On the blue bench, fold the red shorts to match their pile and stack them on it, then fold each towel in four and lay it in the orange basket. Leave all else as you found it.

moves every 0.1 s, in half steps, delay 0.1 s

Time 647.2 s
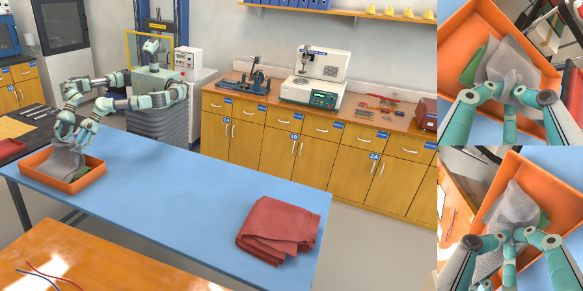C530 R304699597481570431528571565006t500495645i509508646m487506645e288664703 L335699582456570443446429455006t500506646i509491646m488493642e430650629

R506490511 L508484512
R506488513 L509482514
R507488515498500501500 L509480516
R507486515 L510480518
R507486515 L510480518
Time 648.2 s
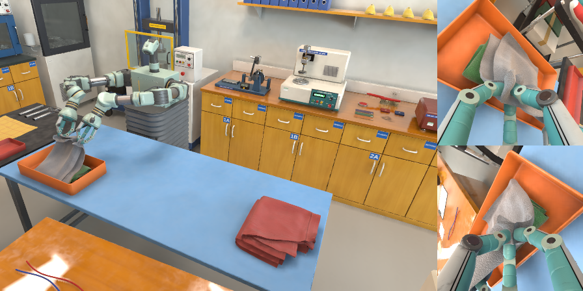C530 R306695601481570431528571564006t500495645i509508646m487506645e286662705 L337693587456570443446429455006t500506646i509491646m488493642e433646629

hold
hold
R501494504 L504494505
L505492509
R504492505 L508490512
R504492507 L509488514
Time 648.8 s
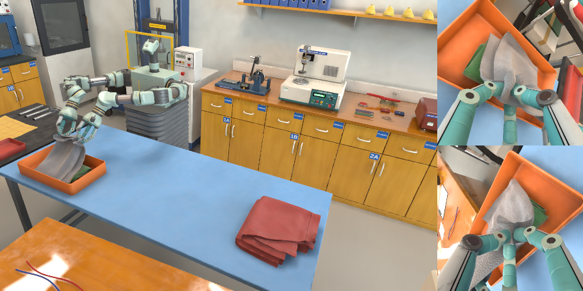C530 R306695601481570431528571564006t500495645i509508646m487506645e285661705 L338693587456570443446429455006t500506646i509491646m488493642e433645629

R504492507 L509488516
R504492507 L509486516502498499500
R502492508502498499500 L509488516
R502492508 L509488514
hold
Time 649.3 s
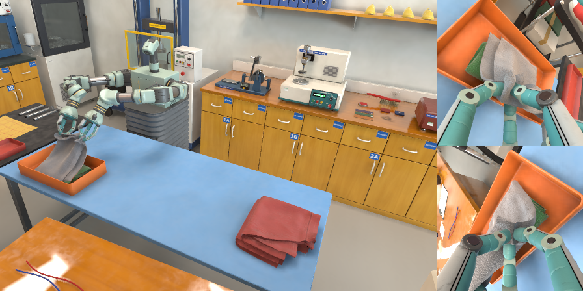C530 R306694602482570431528571565006t500495645i509508646m487506645e285661705 L339691590457570443446430454006t500506646i509491646m488493642e435643629

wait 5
R501498504
hold
hold
hold
R499506496 L499506498
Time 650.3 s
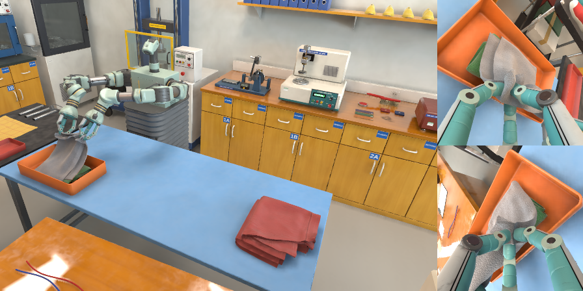C530 R307694603482570431528571565006t500495645i509508646m487506645e285660706 L339690591457570444446430454006t500506646i509491646m488493642e435643630

R496512493 L498514492
R494518487498502501500 L494522487
R493520484 L493526484
R491520480 L492526482498502501500
R491520480 L491526480
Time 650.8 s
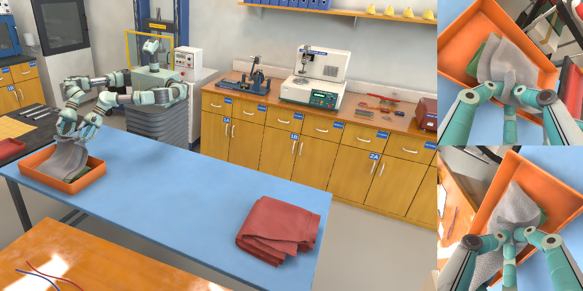C530 R305697601482570431528571564006t500495645i509508646m487506645e285662705 L338694588457570444446430454006t500506646i509491646m488493642e434645629

R488518477 L492524475
R487516475497500503500 L489522472498500501500
R484516471 L488522468496500501500
R486514469495500504500 L485520467
R483514468494500502500 L486518463494500502500
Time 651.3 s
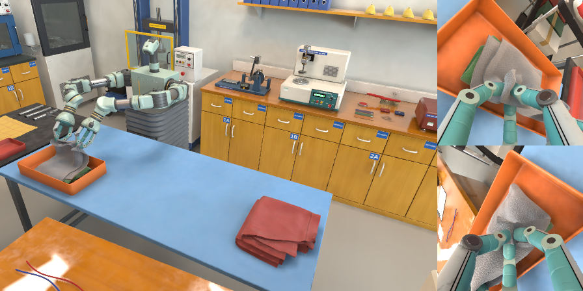C530 R303701595481569430527572564006t500495645i509508646m487506645e288666703 L336699583456569443445429456006t500506646i509491646m488493642e431650629

R483510468492500502500 L485516461
R482510466493502504500 L486514458493500504500
R484508465491500505500 L484512459493500504500
R484508465491500505500 L485512461491500505500
R485508467491500505500 L485508461491500505500
